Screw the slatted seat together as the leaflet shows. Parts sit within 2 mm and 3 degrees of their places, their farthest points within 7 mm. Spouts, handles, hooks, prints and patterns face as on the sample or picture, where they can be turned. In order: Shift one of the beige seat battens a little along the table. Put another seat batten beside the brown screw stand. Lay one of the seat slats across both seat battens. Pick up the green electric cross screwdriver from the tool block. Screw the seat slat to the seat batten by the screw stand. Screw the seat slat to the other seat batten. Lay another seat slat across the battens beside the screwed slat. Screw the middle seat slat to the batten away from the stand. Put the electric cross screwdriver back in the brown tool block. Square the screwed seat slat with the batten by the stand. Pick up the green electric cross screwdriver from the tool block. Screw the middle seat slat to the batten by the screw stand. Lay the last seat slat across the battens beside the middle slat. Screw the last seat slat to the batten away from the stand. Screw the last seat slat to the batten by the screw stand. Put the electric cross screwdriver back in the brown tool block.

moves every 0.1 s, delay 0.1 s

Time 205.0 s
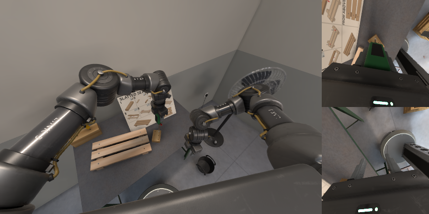C548 R545675316500600500534500406057e597578333 L497644354500600500557500418042e453551318

L500499499
L499502499
L499507497
L498511497
L499512498e502505501
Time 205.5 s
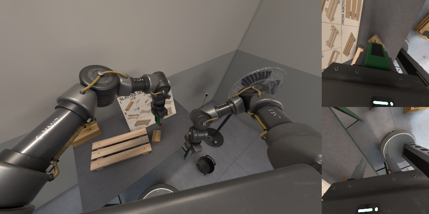C548 R545675316500600500534500406057e597578333 L497646354500600500557500418042e453552318

L499511499
L501509499
L500507499
L500507499
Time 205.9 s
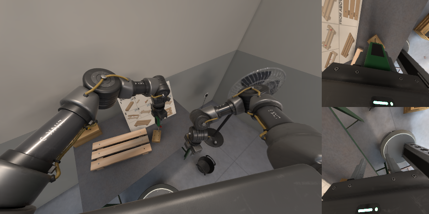C547 R545675316500600500534500406057e597579333 L497650354500600501557501418042e454555319

hold
hold
hold
hold
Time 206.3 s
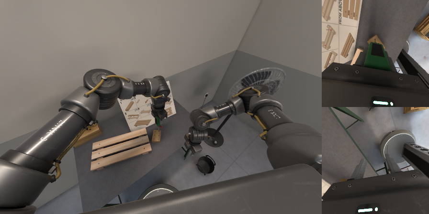C547 R545675316500600500534500406057e597579333 L497650354500600500558500418042e454555319

L499497499
L499487499
L499471500
L497460496
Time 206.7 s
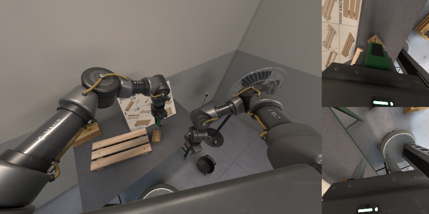C548 R545675315500600500534500406057e597578332 L497647353500600500557500418042e453554318

L490463484
L480473471
L471486461e454484502
L467495457e455488500
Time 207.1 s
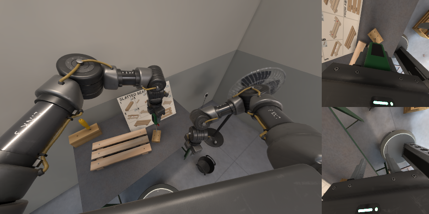C547 R545675316500600500534500406057e597578333 L491635346500600501557501418042e443544319

L466500455e459488498
L467500455e464487496
L471501459
L477502466
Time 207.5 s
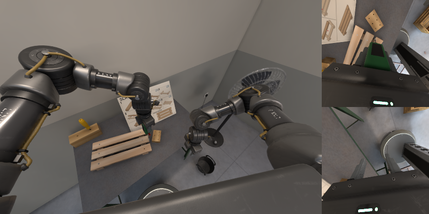C547 R546675316500600500534500406057e598578333 L478634327500600501557500418042e424538318

L485505479
L492509489
L497508496
hold
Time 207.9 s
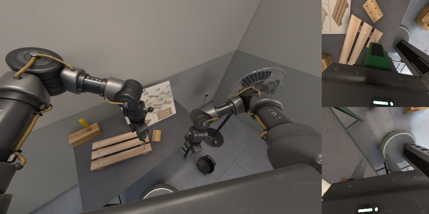C548 R546675316500600500534500406057e598578333 L473637321500600500557500418042e420540318

hold
hold
hold
hold
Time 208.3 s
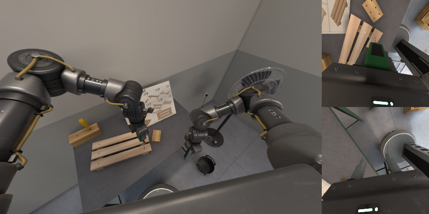C547 R545675316500600500534500406057e597578333 L473637321500600500557500418042e419541318

hold
L499504499
L498508497
L498510497
L499510498
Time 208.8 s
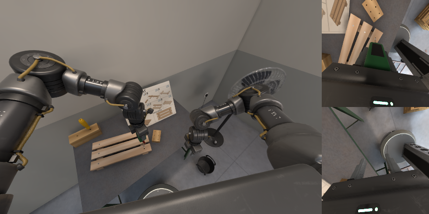C548 R545675316500600500534500406057e597578333 L473640321500600500557500418042e419543318

L499511500
L500511500
L500510500
L500508499
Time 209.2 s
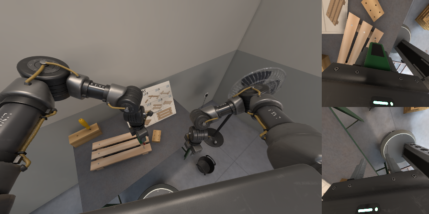C548 R546675316500600500534500406057e597578333 L473644321500600500557500418042e419547318

L500504499
hold
hold
hold
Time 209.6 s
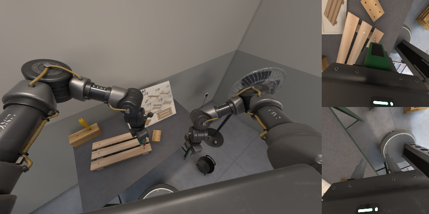C547 R545675316500600500534500406057e597578333 L473646321500600500557500418042e419547319

hold
L500502500
L500505501
L499508501
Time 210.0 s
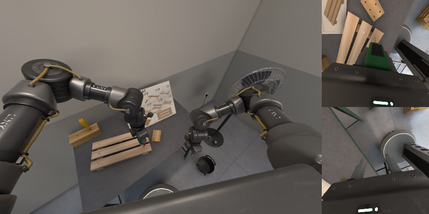C547 R545675316500600500534500406057e597578333 L473646321500600500557500418042e420547319

L499509501
L499511501
hold
hold
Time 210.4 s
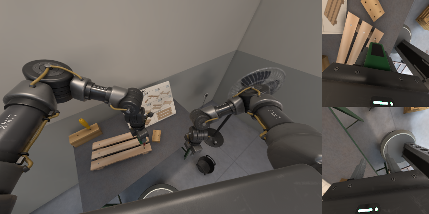C547 R545675316500600500534500406057e597578334 L472646322499600500558500418042e419548319

L499511501
hold
L499511501
L499511501
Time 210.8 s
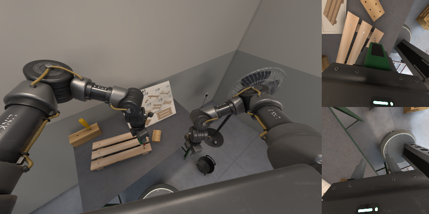C547 R545675316500600500534500406057e597578333 L472646322499600499558500418042e420548319

L499511501
hold
L499511501
hold
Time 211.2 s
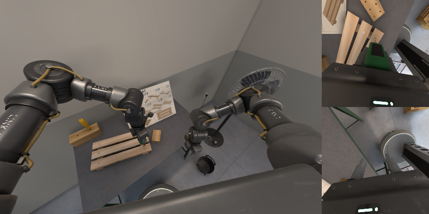C547 R545675316500600500534500406057e597578333 L472647322499600499558500418042e420548319

hold
L499511501
hold
hold
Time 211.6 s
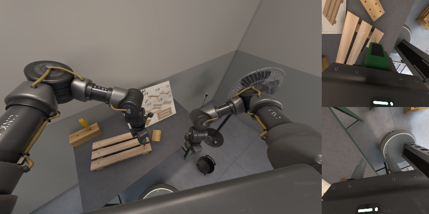C547 R545675316500600500534500406057e597578333 L472647321499600499558500418042e420549319

hold
L499510501
L499510501
L499510501
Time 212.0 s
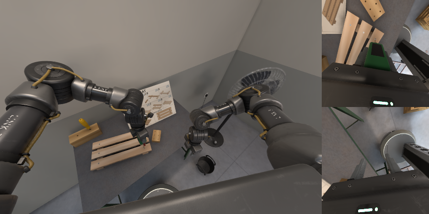C547 R545675316500600500534500406057e597578333 L472647321499600499558500419042e420549319

L499510501
L499510501
hold
L499510501
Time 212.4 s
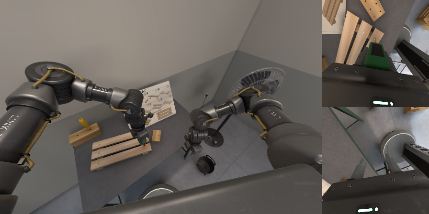C547 R545675316500600500534500406057e597578333 L472648321500600499558500419042e419549319

hold
L499510501
hold
hold
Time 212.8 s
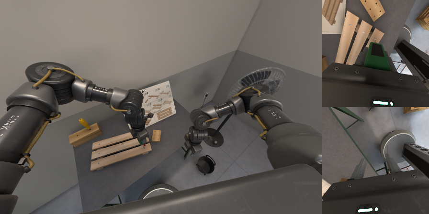C547 R545675316500600500534500406057e597578333 L472648321500600499558500419042e419550319

L499510501
hold
hold
L499510501
